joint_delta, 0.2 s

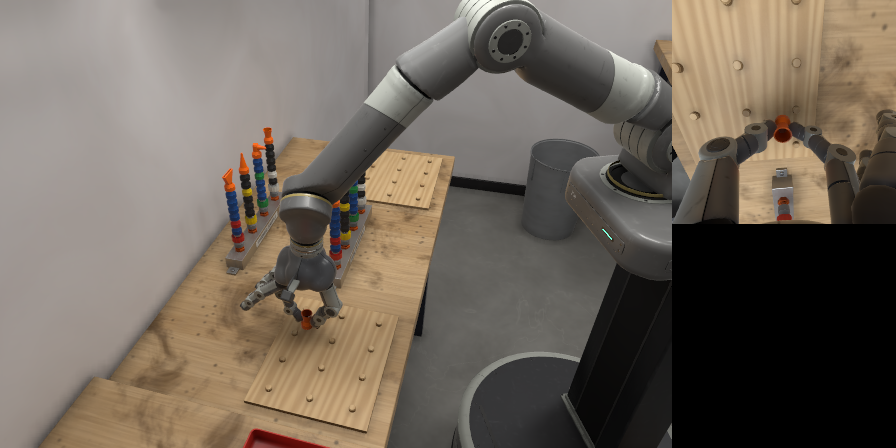R joints -4 54 -4 86 -8 43 17, 695 8 48, 6 -3 -100, 88 -48 6, 14, tips 0 -22 176, 30 119 161, 0 16 178, -30 118 162. Torso joints 804. Base. Camera 708 776 840, -8 -80 -60, -99 12 -2

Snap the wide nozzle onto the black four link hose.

R497454495508486547486487t500507498i500492506m500491497r500492506 B500500500
